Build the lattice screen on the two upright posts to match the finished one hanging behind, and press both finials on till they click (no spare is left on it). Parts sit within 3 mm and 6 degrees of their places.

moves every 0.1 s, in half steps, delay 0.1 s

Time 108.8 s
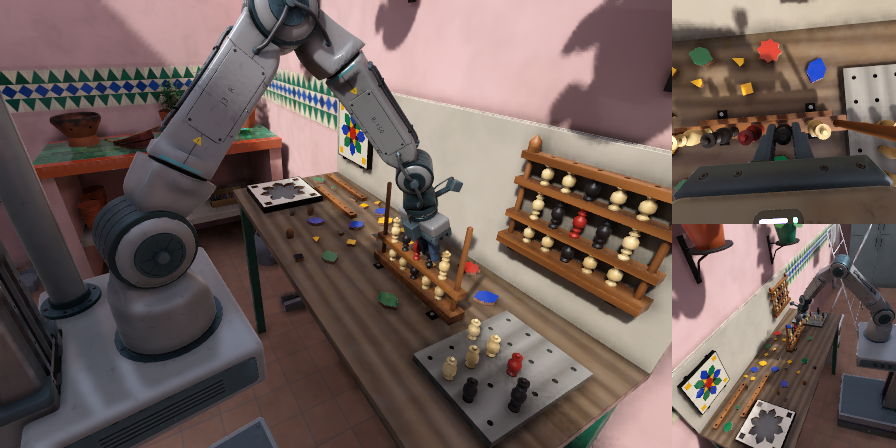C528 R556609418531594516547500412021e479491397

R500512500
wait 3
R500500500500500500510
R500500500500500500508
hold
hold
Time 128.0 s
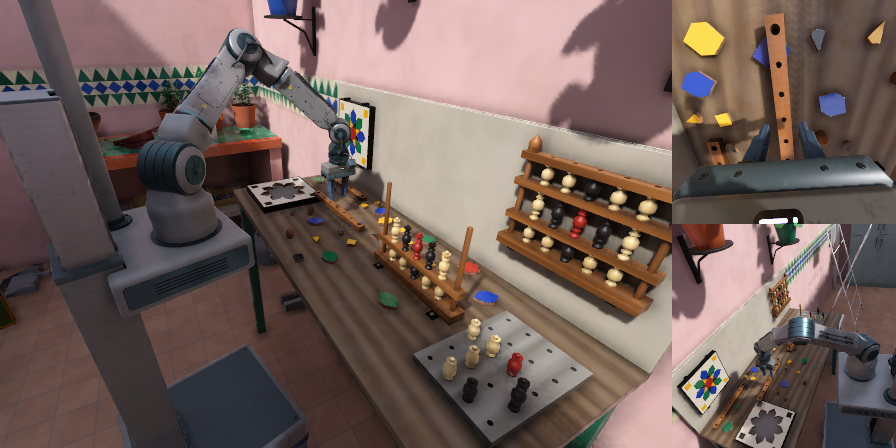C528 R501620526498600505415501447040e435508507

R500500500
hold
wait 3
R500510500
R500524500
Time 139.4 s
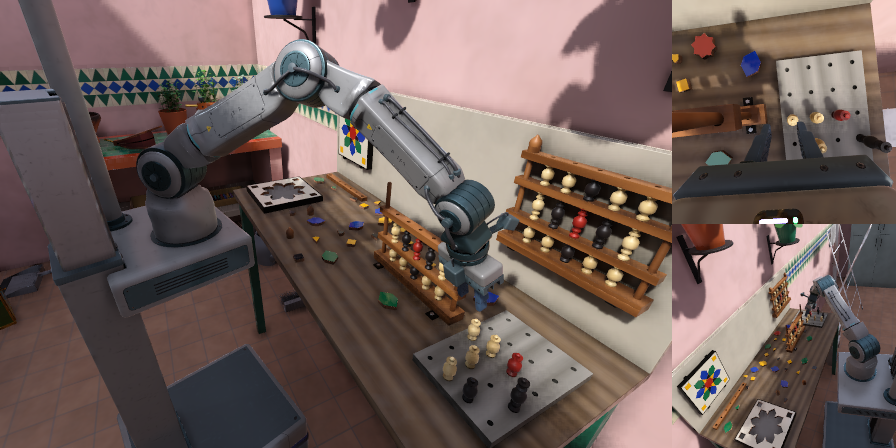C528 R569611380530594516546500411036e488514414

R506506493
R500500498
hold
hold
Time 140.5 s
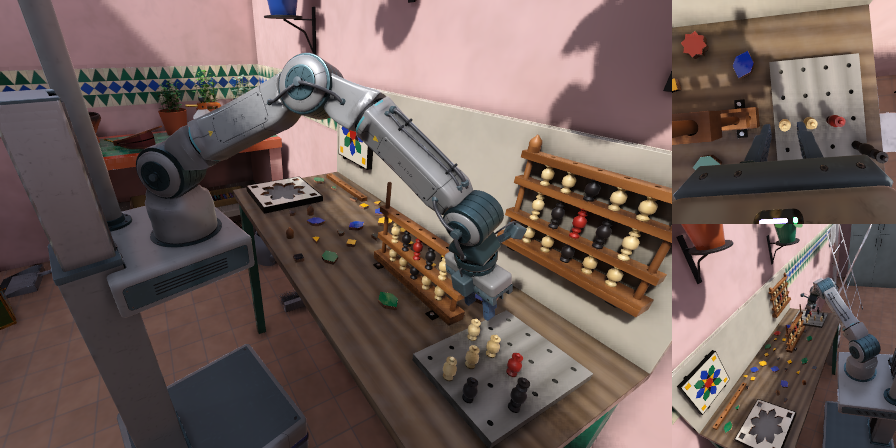C528 R572615379530594516546500411036e490518413

R502560500
R500560500
R498544502
R498526500
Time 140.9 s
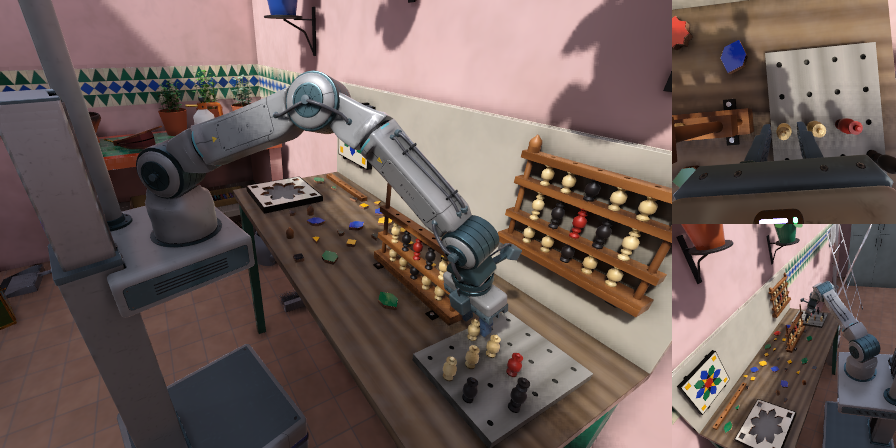C528 R573627379530594516546500411036e493525411

R498512500
R500504500
hold
R500498500500500500464
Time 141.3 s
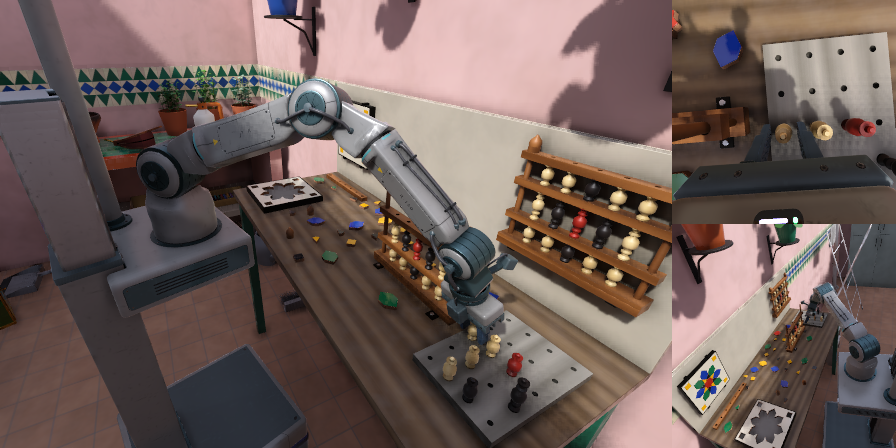C528 R573631379531594516546500411036e493527410

hold
hold
hold
R500498500
R500486500
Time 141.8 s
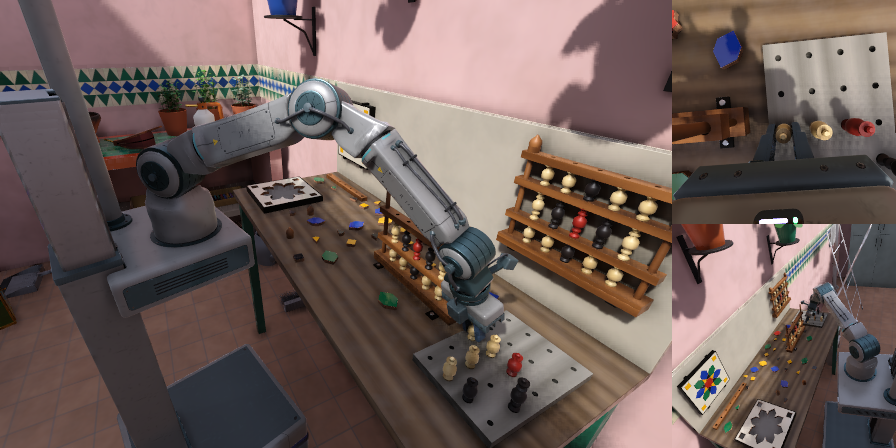C528 R573630379530594516546500411021e493527410

R500472500500502500500
R494456491500512500500e490472516
R486448481500524500500
R470448475500534500500
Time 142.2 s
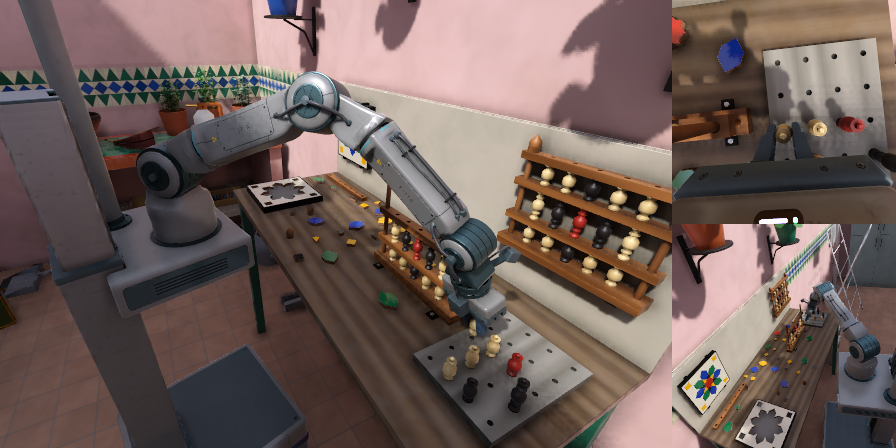C528 R572625378531594515543500410021e492524411

R455456480500536500500
R452454504500538500500
R456444534500538502500
R460436553500538502500
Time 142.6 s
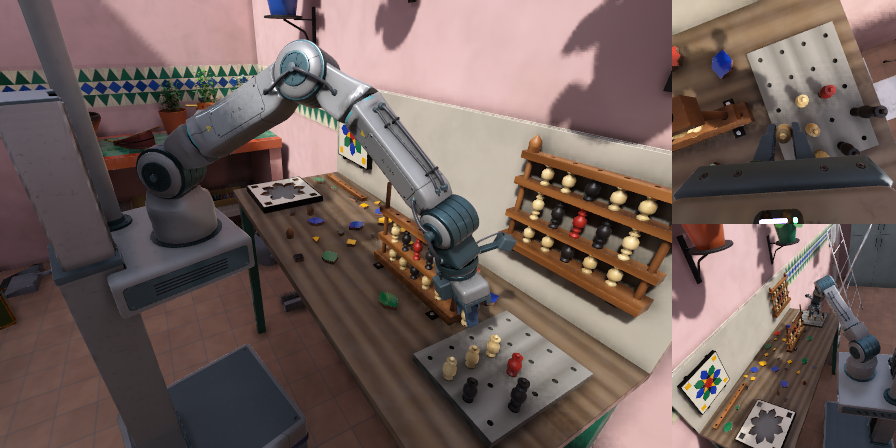C528 R564614375535594506518500402021e486511417

R463434560500538502500
R469434561500536502500
R476432565500536502500
R488430569500536500500
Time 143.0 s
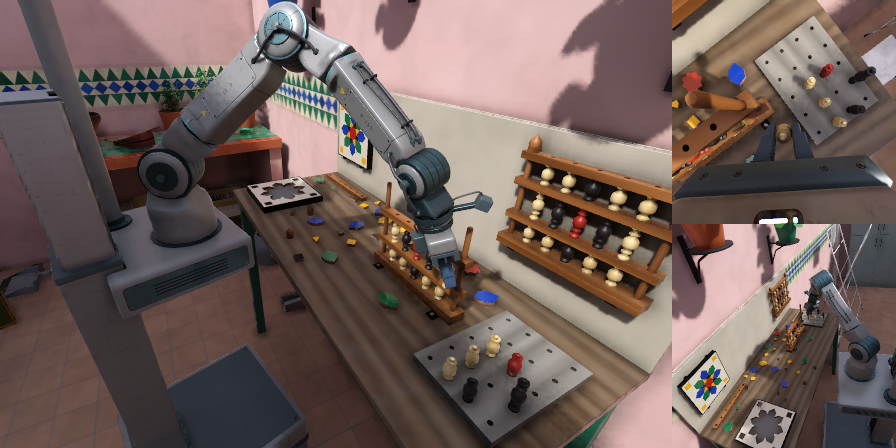C528 R555599389534594496486500401021e475495438

R499432571498534500500e468482593
R519454563498526502500
R536480552500518502500
R538500532
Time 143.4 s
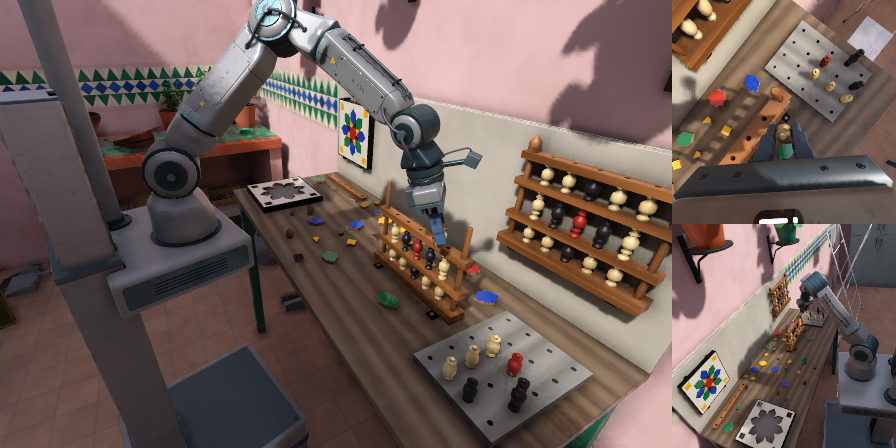C528 R556587402532594488466500406021e471493452

R529506518
R514508509
R505510503500500498500
R502508500
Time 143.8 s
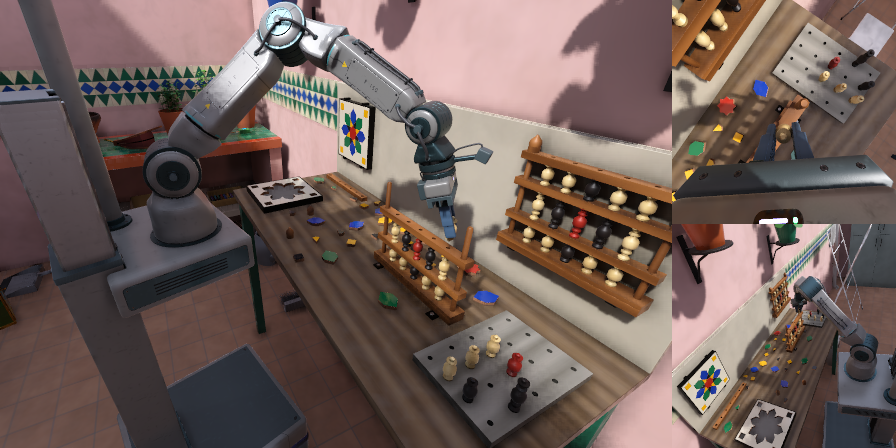C528 R562588407531594487463500407021e474497455

R500504500
hold
hold
hold
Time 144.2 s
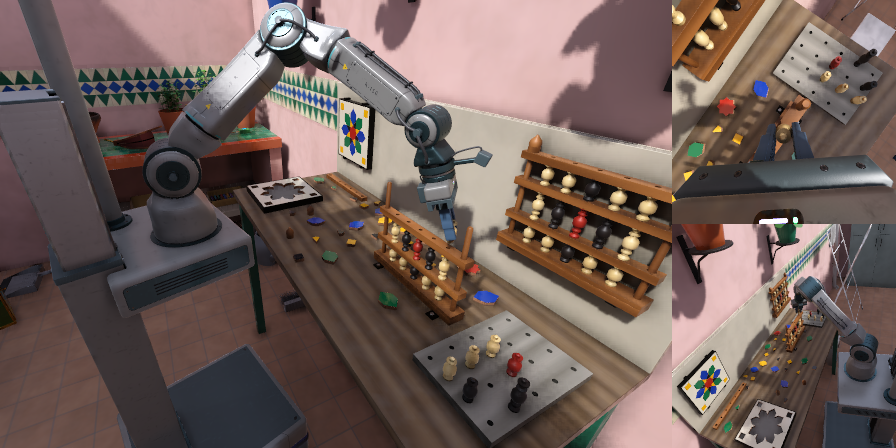C528 R562589407532594487463500407021e474498455

R500500500
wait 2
R500508500
R500514500502500498500
R500516500
R498514500
R498514500
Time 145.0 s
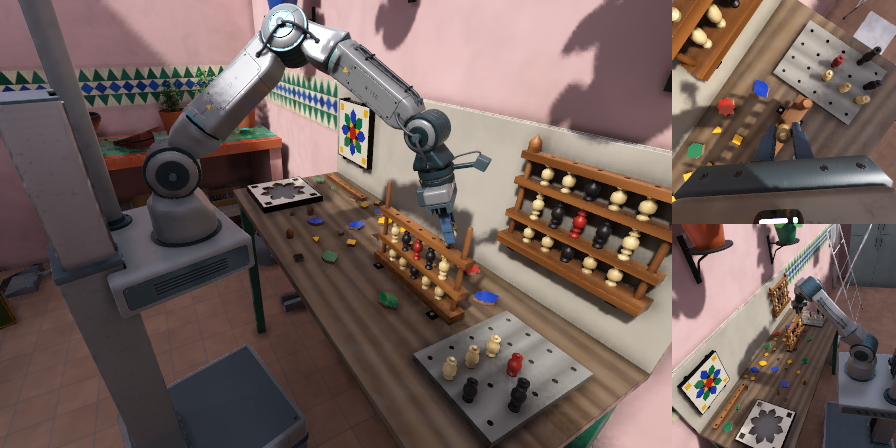C528 R562591407533594488463502407021e475498454

R500512500
hold
R500502500
hold
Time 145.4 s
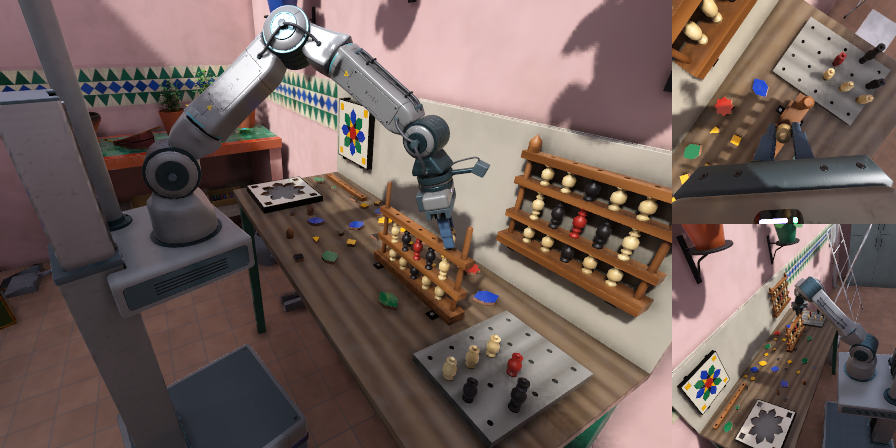C528 R562594407533594488463502407021e476499454

hold
R500500500500500500510
R500500500500500500508
hold
hold
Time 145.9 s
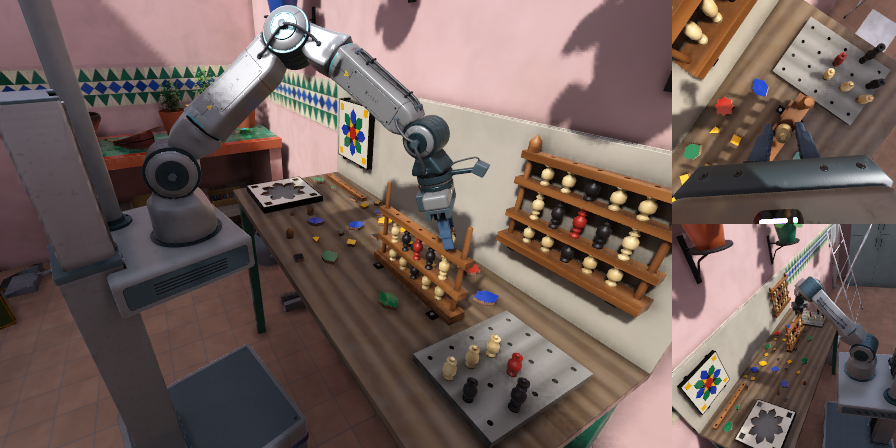C528 R562594407533594488463502407029e476499454

R495498503
R485494505
R467486510
R447480511500498500500
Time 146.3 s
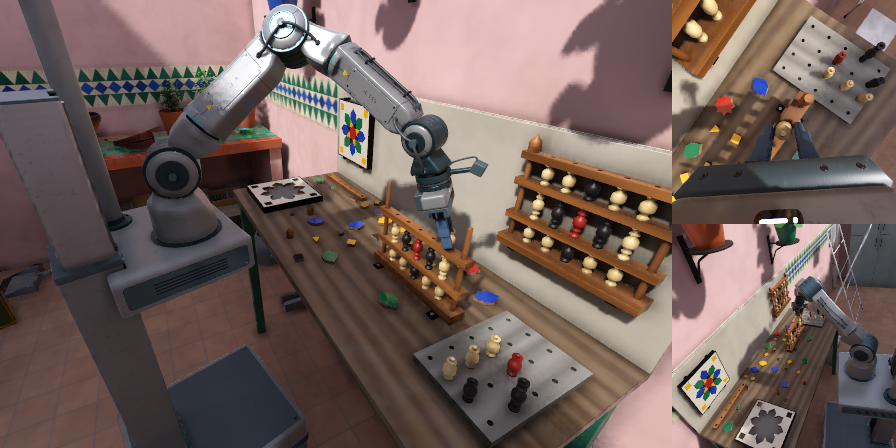C528 R561593408533594488463501407029e475498454

R449486498500490500500
R471502472500478502500
R495518448500468502503
R507528438500464500500
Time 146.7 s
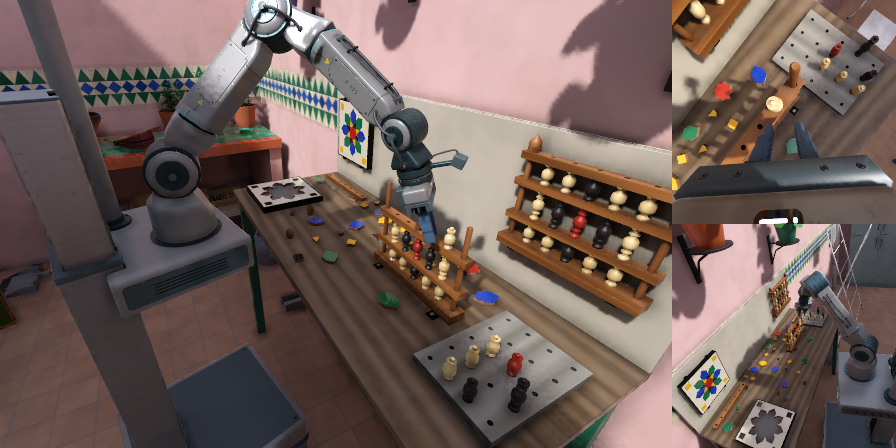C528 R552591407533594491470501405029e468491451

R512528435500464500500e529516428
R516528434500464500500e533526431
R519530437500464500500
R519530437500464500500
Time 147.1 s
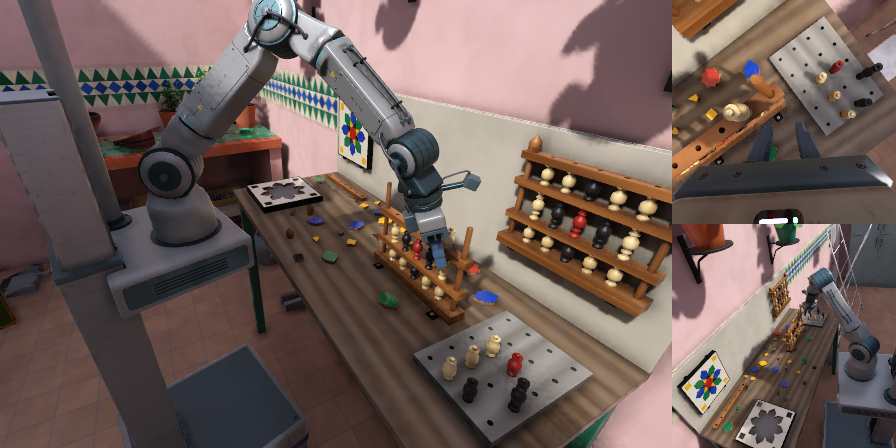C528 R554597393534594499497501400032e474494436

R521530437500464500503
R523530437500466500500
R525530440500466500500
R526530442500464498500
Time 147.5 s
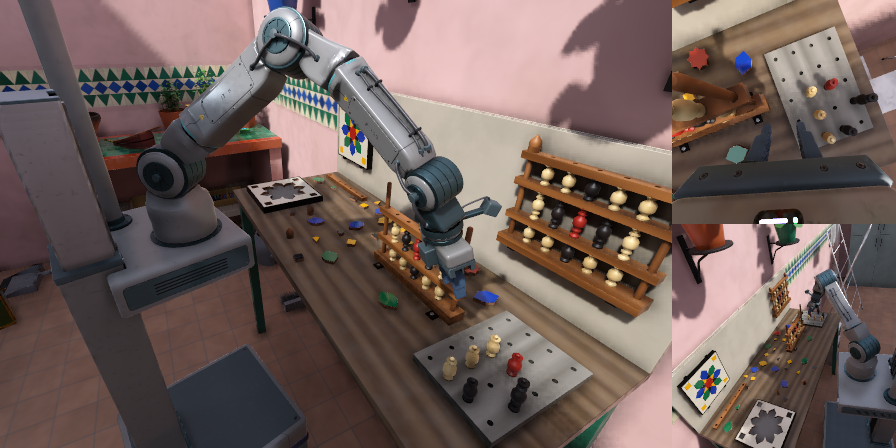C528 R559604379533594508523500403035e481502420

R526530444500468498500
R522528445500478500500
R517524457500488500500
R512518470
